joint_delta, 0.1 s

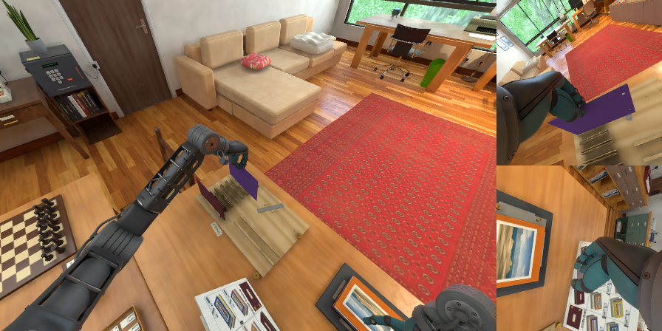R joints 48 73 -67 118 -77 87 5, 345 -258 186, 12 61 -79, -88 -30 -37, 22, tips 15 29 124, 23 65 125, 6 65 125, -10 40 66. L joints 43 29 -25 84 47 -74 -3, 672 231 271, 3 -7 -100, -91 41 -6, 0, tips 15 -40 124, 24 -51 126, 6 -53 125, -10 -43 56. Torso joints 454. Base. Camera 233 29 816, 62 24 -75, 36 -93 0

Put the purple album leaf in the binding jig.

R515465495478566439520501t500500500r500500499 L417505509629464522585500t502485494i497509496m499506497r500500500
